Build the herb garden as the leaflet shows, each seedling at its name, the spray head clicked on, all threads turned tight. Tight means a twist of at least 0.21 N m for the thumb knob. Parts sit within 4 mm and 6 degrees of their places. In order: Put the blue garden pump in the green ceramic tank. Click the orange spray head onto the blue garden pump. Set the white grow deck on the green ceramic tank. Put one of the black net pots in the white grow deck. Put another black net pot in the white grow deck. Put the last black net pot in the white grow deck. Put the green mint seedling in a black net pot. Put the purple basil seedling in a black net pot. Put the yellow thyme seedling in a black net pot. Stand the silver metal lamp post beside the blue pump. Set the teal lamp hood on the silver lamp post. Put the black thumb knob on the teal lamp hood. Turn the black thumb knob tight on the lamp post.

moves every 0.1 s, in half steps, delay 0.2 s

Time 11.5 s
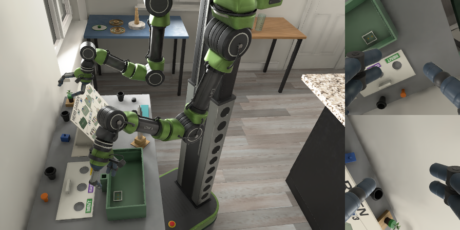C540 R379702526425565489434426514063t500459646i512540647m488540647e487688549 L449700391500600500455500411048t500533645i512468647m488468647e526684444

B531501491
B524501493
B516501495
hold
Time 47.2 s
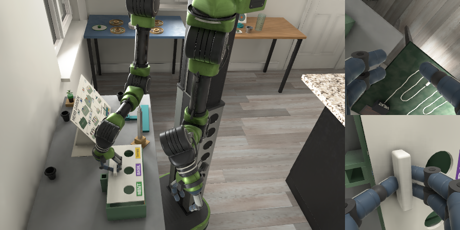C540 R451750443532595504594467513008t500488643i512514646m488513646e473686526 L524694369500600501566500425038t500529645i512473646m488473646e536688449

R501506502494498507500
R500516500491498515500
R500524500
R501524502495500509500
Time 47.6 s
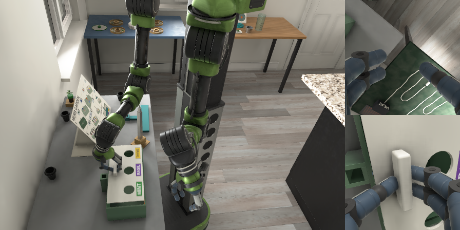C540 R451750443532595504594468513008t500488643i512513646m488513646e473686527 L524694369500600501566500425038t500529645i512473646m488473646e536688449

R505516507
R507508510
R506510508502500495500
R502516506505500491500t500523489
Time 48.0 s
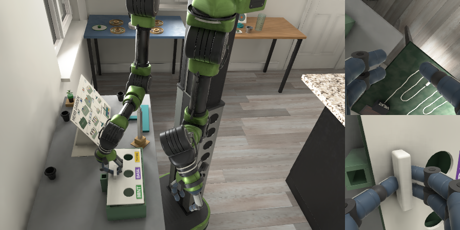C540 R451754443525597501596475515008t500488643i512513646m488513646e474687529 L524694369500600501566500425038t500529645i512473646m488473646e536688449

R498524501508500488500
R497524499508500488500
R497518499507500491500
R497508499
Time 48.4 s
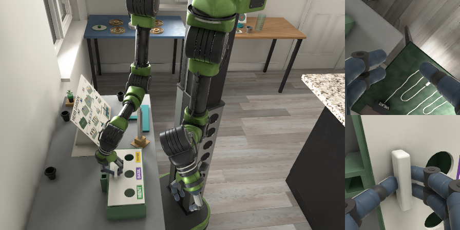C540 R452757444529596503595471514008t500487644i512513646m488513646e474686528 L524694369500600501566500425038t500529645i512473646m488473646e536688449

hold
hold
hold
hold
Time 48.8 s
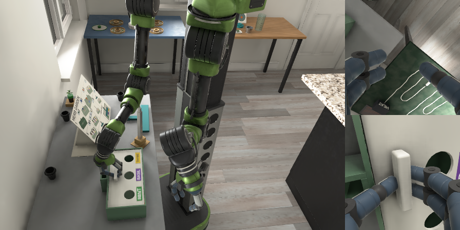C540 R451760443532594506594467513008t500487644i512513646m488512646e473686525 L525694369500600501566500425038t500529645i512473646m488473646e536688449

Rt500512495i500489496m500486494
Rt500499500i500499500m500499500
Rt500499500i500501500m500501500
Rt500497500i500502500m500502500
Rt500497500i500503499m500503499
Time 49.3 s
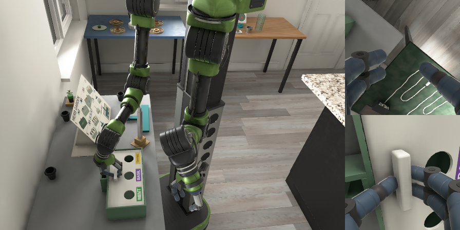C540 R451760443532594506593467513012t500485644i512515647m488515647e473686524 L524694369500600501566500425038t500529645i512473646m488473646e536688449

Rt500492500i500508499m500509499
Rt500481501i500516500m500517500
Rt500471501i500521501m500521501
Rt500470500
Rt500470500
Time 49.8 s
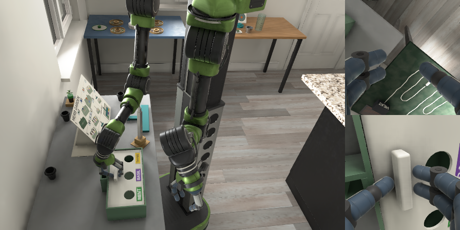C540 R451759443533594506593467513026t500480644i512523646m488523646e473686524 L524694369500600501566500425038t500529645i512473646m488473646e536688449

Rt500469500
Rt500469500
Rt500468500
Rt500467499
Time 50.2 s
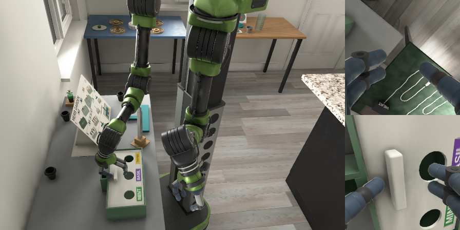C540 R453759443533594505593467514051t500470643i512538647m488538647e473686525 L525694369500600501567501425038t500529645i512473646m488473646e536687449

Rt500465499
Rt500463499
Rt500462498
Rt500461497
Rt500461497
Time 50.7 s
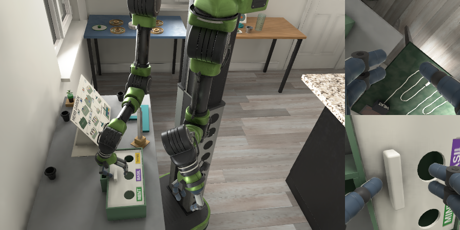C540 R453758443533594505593467514054t500467644i512539647m488538647e473686525 L525694369500600501566501425038t500529645i512473646m488473646e536688449

Rt500461497
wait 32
R479496502
R479468507502502499500
R465446530509510501500
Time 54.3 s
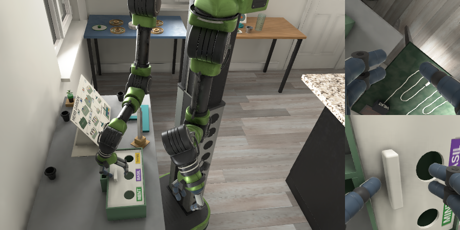C540 R454758444533594505593467514056t500465645i512539647m488538647e473686525 L525694369500600501566501425038t500529645i512473646m488473646e536688449

R447436569519520503500
R436446608525530502500t500507501
R432466636525534502500t500525503
R433484649523536503500t500526503
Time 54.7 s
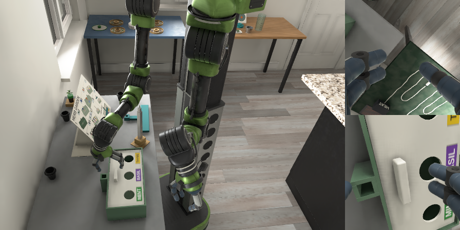C540 R447750450533594509594467505091t500430642i512539647m488538647e473686527 L524694369500600501566500425038t500529645i512473646m488473646e536688449

R436498656521534504500t500516501
R441504661520534502500
R446506663518534501500t500503500
R454506666516534502500
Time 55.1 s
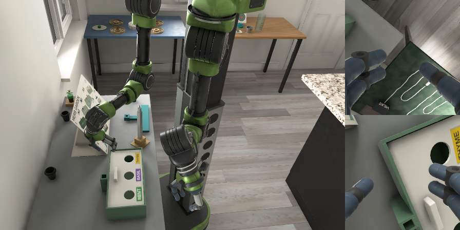C540 R435747478534593514593469479063t500458646i512539647m488538647e477688540 L525694369500600501566501425038t500529645i512473646m488473646e536688449

R461506667512534502500
R466506669508536503500
R471506671503536503500
R476506672502536506500
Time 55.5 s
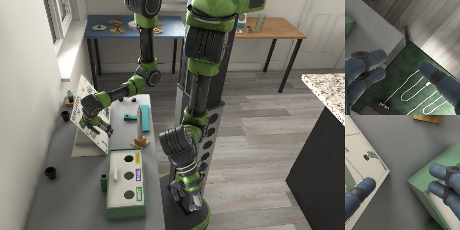C540 R428748502537592514587471461062t500459646i512539647m488538647e483687547 L524694369500600501566500425038t500529645i512473646m488473646e536688449

R480506672501536506500
R482506671499536509500
R485506672498536510500
R489506672497536514500
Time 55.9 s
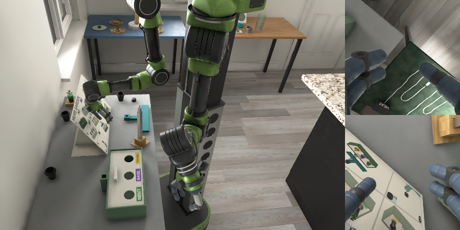C540 R423749530537593505577472443062t500459646i512539647m488538647e495686550 L524694369500600501566500425038t500529645i512473646m488473646e536688449

R494506673498538516500
R498506673501538517500
R503506673503538518500
R509506673506538519500
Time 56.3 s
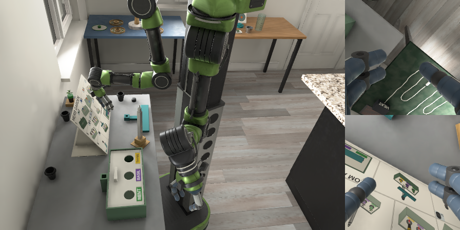C540 R421750559530595495565475428062t500459646i512539647m488538647e501685540 L524694369500600501566500425038t500529645i512473646m488473646e536688449

R516506674509538520500
R524506672511538519500
R533508669511538519500
R540518664513538520500
